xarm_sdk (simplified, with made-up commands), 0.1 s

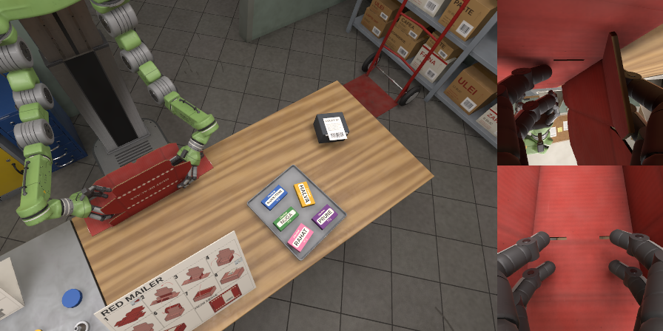R 608 -147 893, -3 72 -69, 100 4 0, 60, tips 18 -38 146, 18 38 146, -18 40 146, -18 -37 147. L 652 104 884, 32 -77 -55, 94 31 11, 57, tips 18 36 147, 18 -37 146, -18 -35 146, -18 35 146. Base. Camera 1222 31 2009, -37 28 -88, 53 84 4
right.set_servo_cartesian([607.8, -146.5, 892.6, -180.0, -46.1, 92.1])
right.set_gripper_position(405)
right.move_thumb(18.1, -38.0, 146.3)
right.move_index(18.4, 38.0, 146.5)
right.move_middle(-18.4, 40.1, 146.2)
right.move_ring(-18.4, -36.9, 146.9)
left.set_servo_cartesian([652.3, 103.6, 883.8, 168.6, 55.9, 98.8])
left.set_gripper_position(381)
left.move_thumb(18.4, 36.0, 146.5)
left.move_index(18.4, -36.6, 146.0)
left.move_middle(-18.4, -35.5, 146.4)
left.move_ring(-18.4, 35.1, 146.3)
base.move(0.0, 0.0, 0.0)

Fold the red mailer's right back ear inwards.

right.set_servo_cartesian([612.6, -192.0, 890.9, -179.9, -46.1, 92.0])
right.set_gripper_position(403)
right.move_thumb(18.1, -38.2, 146.2)
right.move_index(18.4, 38.4, 146.5)
right.move_middle(-18.4, 39.2, 146.2)
right.move_ring(-18.4, -37.9, 146.8)
left.set_servo_cartesian([651.9, 103.2, 865.7, 167.0, 55.0, 97.4])
left.set_gripper_position(383)
left.move_thumb(18.3, 35.8, 146.5)
left.move_index(18.4, -37.1, 148.2)
left.move_middle(-18.4, -35.7, 146.5)
left.move_ring(-18.4, 32.7, 145.8)
base.move(-0.2, 0.0, 0.0)
